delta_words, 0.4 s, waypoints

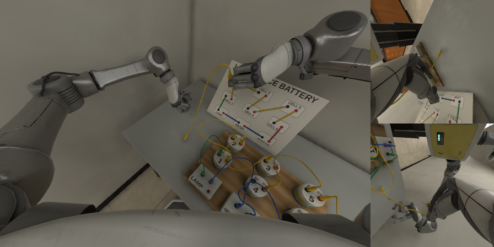R 140 252 351, -67 53 51, -61 0 -80, 0, tips 18 41 122, 19 62 124, 7 48 71, -11 45 63. L 23 451 444, 77 60 19, 13 -44 89, 13, tips 16 -30 122, 18 -71 124, 7 -47 80, -11 -43 71. Base. Camera 618, 0 81 59, 100 0 0

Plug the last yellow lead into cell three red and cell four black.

R up 13 away 1 tipaway 0t499503499i500497499m500500501r500499501 L right 3 down 34 away 19 tipaway 4 ccw 1 open 1t500500500m500500500r500500500 B500500500
